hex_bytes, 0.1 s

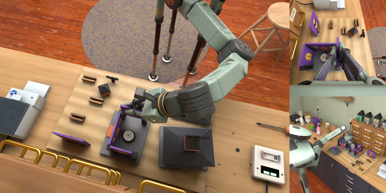R -48 567 208, -66 73 18, 27 0 96, 5. Base. Camera 713, -1 91 41, 100 1 0

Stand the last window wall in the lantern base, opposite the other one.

78B80087C800800800FFE800800800
